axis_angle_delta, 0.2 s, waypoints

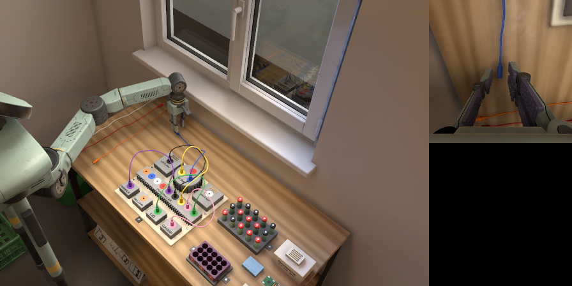R 881 55 847, -1 -1 -100, -99 10 1, 28. Base. Camera -35 -1012 2170, 52 47 -71, 70 -71 4

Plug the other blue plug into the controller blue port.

position: 0.1 0.1 -2.2; rotation: 0.47 -0.25 -0.85 0.7
